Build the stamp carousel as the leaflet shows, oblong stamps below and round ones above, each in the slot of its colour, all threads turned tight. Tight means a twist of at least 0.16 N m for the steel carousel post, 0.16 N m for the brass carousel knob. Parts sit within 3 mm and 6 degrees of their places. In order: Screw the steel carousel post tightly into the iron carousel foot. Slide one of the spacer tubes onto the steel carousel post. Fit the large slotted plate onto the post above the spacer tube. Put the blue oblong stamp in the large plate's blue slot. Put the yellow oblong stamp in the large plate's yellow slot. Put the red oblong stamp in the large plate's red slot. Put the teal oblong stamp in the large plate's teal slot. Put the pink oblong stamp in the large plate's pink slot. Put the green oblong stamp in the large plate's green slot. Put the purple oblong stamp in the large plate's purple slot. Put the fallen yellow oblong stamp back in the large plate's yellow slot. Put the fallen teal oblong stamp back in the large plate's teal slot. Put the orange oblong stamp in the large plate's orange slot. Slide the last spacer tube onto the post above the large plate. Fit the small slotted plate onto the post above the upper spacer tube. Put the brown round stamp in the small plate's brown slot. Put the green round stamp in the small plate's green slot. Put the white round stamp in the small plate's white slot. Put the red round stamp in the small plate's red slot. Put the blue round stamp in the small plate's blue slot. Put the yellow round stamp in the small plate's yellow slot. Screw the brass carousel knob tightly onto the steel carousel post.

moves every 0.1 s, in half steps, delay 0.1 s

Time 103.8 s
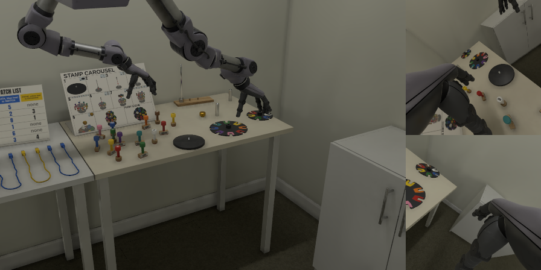C524 R550647650500600500587500549096t515488623i526605624m505606625r484606622l460602603e490562575 L436641684500600500413500451096t515512623i526395624m505394625r484394622l460398603e350566632

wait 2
Lr501511501l500502501
Lr504542494l505524507
Lr505563467l511553495
Lr504552447l512561468
Lr501525456l508541453
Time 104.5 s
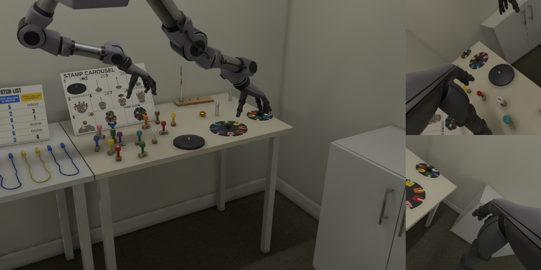C524 R550647650500600500587500549096t515488623i526605624m505606625r484606622l460602603e490562575 L436641684500600500413500451096t515512623i526395624m505394625r487435615l466423610e350566632

Lr500505477l502512464
Lr500501493l499499484
Lr500500495l500499494
Ll500500496 B503501500
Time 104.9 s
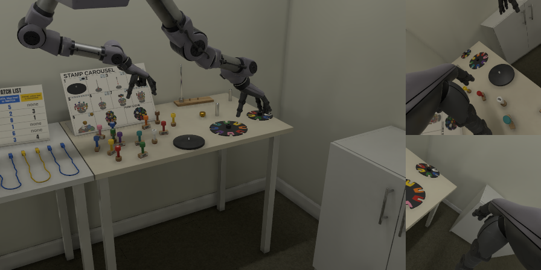C524 R550647650500600500587500549096t515488623i526605624m505606625r484606622l460602603e490562575 L436641684500600500413500451096t515512623i526395624m505394625r489461570l473462563e350566632

B509505500
B519511500
B528516500
B537520500
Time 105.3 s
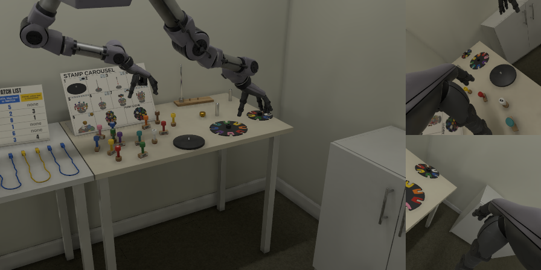C524 R552648654500600500587500549096t515488623i526605624m505606625r484606622l460602603e493562579 L438641687500600500413500451096t515512623i526395624m505394625r489460567l473462560e353566635

B544524500
B551528500
B554530500
B558532500
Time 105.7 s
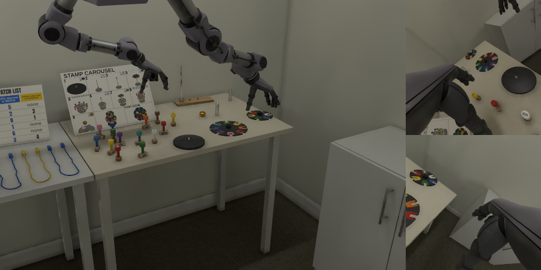C524 R564647672500600500587500549096t515488623i526605624m505606625r484606622l460602603e504562596 L450641705500600500413500451096t515512623i526395624m505394625r489460567l473462560e364566653

B560533500
B559533500
B557532500
B555531500
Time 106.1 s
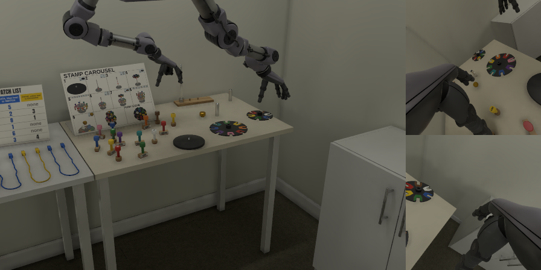C524 R579647696500600500587500549096t515488623i526605624m505606625r484606622l460602603e519562621 L465641730500600500413500451096t515512623i526395624m505394625r489460567l473462560e379566677

B550528500
B544525500
B538521500
B530516500
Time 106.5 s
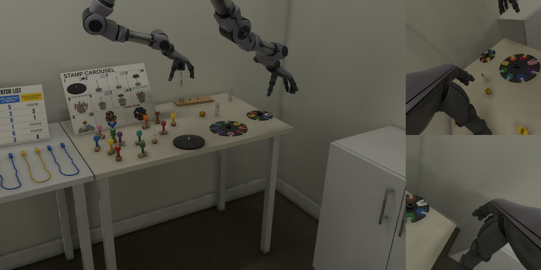C524 R592647718500600500587500549096t515488623i526605624m505606625r484606622l460602603e532562642 L478641752500600500413500451096t515512623i526395624m505394625r489460567l473462560e392566699

B521511500
B510506500
hold
hold
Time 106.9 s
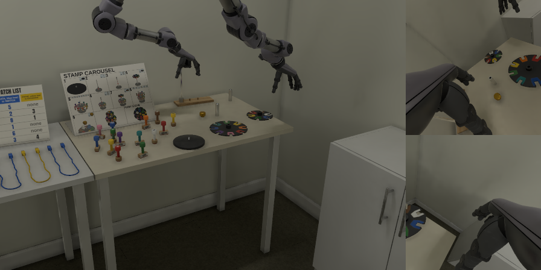C524 R598647727500600500587500549096t515488623i526605624m505606625r484606622l460602603e538562652 L484640761500600500413500451096t515512623i526395624m505394625r489460567l473462560e398566708

hold
hold
hold
hold
R500504500 L500504500
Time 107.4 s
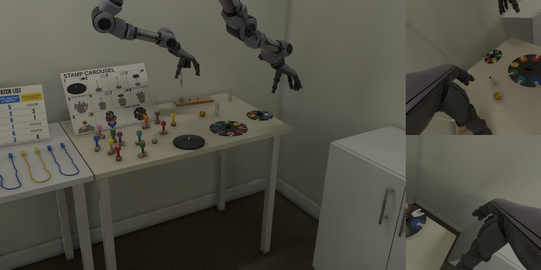C524 R597647727500600500587500549096t515488623i526605624m505606625r484606622l460602603e537562651 L483641760500600500413500451096t515512623i526395624m505394625r489460567l473462560e397566708

R500514500e500514500 L500514500e500514500
R500528500e497534499 L500528500e498530501
R500544500e501540502 L500542500e500542500
R500554500e513534506 L500552500e505548497
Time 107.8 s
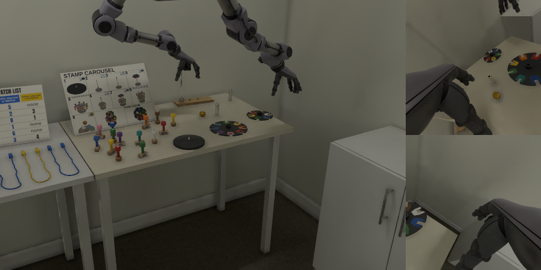C524 R597652727500600500587500549096t515488623i526605624m505606625r484606622l460602603e538565651 L483645761500600500413500451096t515512623i526395624m505394625r489460567l473462560e397569708

R503550501e512532504 L502552499e505546497
R500544500e503540501 L500544500e502544499
R500542500e500542500 L498542501e500542500
R498542501e497544499 L500540500e498542501
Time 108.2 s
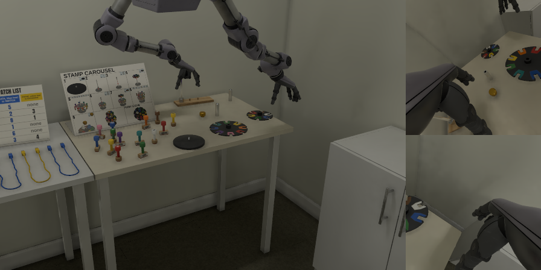C524 R597662727500600500587500549096t515488623i526605624m505606625r484606622l460602603e540573652 L484656761500600500413500451096t515512623i526395624m505394625r489460567l473462560e398579708

R500542500e500542500 L502544499e500544500
R500540500e500544500 L500542500e500542500
R500540500e500540500 L500540500e500540500
R500536500e496544498 L500534500e497538502
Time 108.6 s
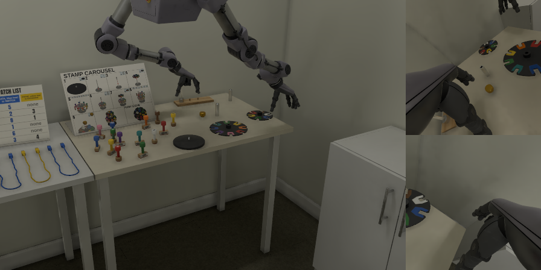C524 R597671727500600500587500549096t515488623i526605624m505606625r484606622l460602603e539582652 L484665761500600500413500451096t515512623i526395624m505394625r489460567l473462560e398588707

R500524500e484550494 L500524500e493532504
R500510500e488532496
hold
hold
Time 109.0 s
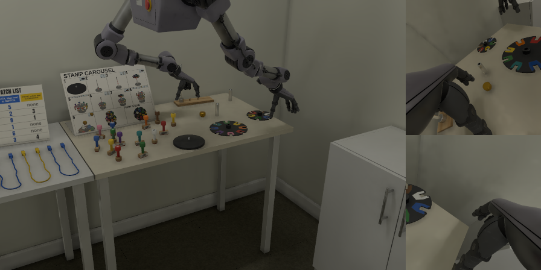C524 R597676727500600500587500549096t515488623i526605624m505606625r484606622l460602603e537591651 L483669761500600500413500451096t515512623i526395624m505394625r489460567l473462560e397595708

hold
hold
R500500500 L499504506499490498500t500498501i500502501m500502500
L496506512498478497500t500494501i499505501m500506500
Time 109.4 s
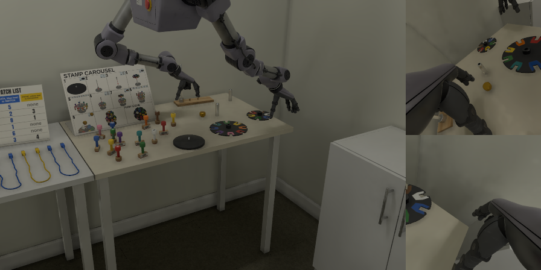C524 R597676727500600500587500549096t515488623i526605624m505606625r484606622l460602603e538591651 L484669761500600500413500450096t515512623i526395624m505394625r489460567l473462560e397594708

L495506518500470496500t500491501i499509501m500509500
L494508520500464496500t500490501i499510500m500511500
L494508520497462495500t500490500i499510500m500511500
L497508521498462494500t500489500i499510500m500511500
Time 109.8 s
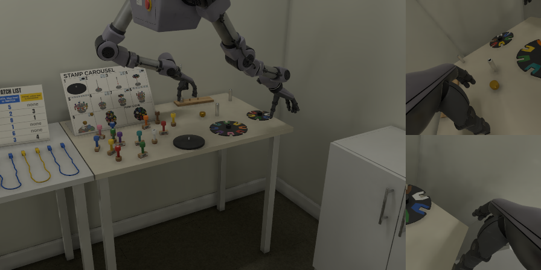C524 R597676727500600500587500549096t515488623i526605624m505606625r484606622l460602603e537591651 L483670764503600499425502434085t515503624i525404626m505403625r489460567l473462560e399596706

L495508522500462496500t500489500i499510500m500511500
L494510520500460496500t500489500i499511500m500511500
L494508520498462494500t500489500i499511500m500511500
L495508522498462494500t500497500i500501500m500502500r500500499
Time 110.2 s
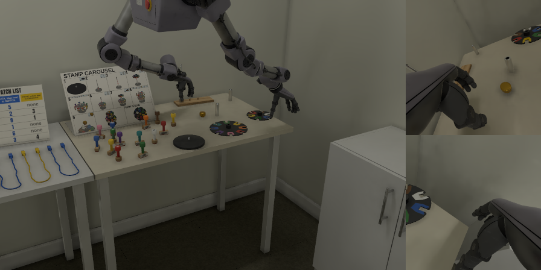C524 R597676727500600500587500549096t515488623i526605624m505606625r484606622l460602603e537591651 L481672769508600499450503414056t515489624i524418626m505418625r489460567l473462560e402598704

L495508522497462495500t501484498i499507499m500507498r500500498l500500498
L494508520497462495500t500501500i500502500m500502500r500500499l500501500
L494508520498462497500t500498500i500505500m500505500l500500501
L494510520500462496500t500496500i500503500l500500501
